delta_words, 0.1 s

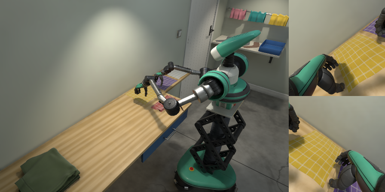R 135 975 1666, -4 100 -7, -80 1 59, 57, tips 15 11 124, 21 83 126, 4 83 126, -13 83 121, -28 85 109. L -6 975 1495, 6 100 5, 74 -1 -67, 57, tips 15 -11 124, 21 -83 126, 4 -83 126, -13 -83 122, -27 -85 109. Base. Camera 1924, 1 56 83, 100 -1 0

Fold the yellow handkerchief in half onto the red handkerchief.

R left 25 down 12 away 19 cw 1 close 1t500500500i500499500m500499500r500499500l500500500 L left 26 down 13 away 22 cw 1 close 1t500500500i500500500m500500500r500500500l500500500 B500500500
